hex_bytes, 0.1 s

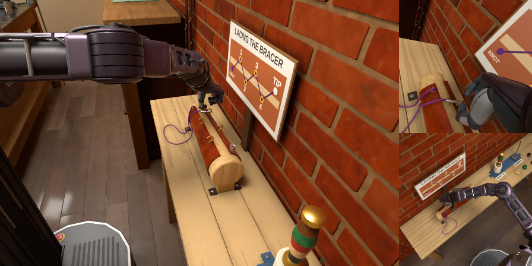R 32 430 713, -1 100 1, 70 0 71, 8, tips 15 25 91, 15 54 92, 6 36 62, -8 34 55, -18 33 50. Base. Camera 568, 0 60 80, 100 -1 0

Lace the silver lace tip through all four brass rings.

8377FB81E8007D272EE61800800800800800800800800800800800800800800800800800800
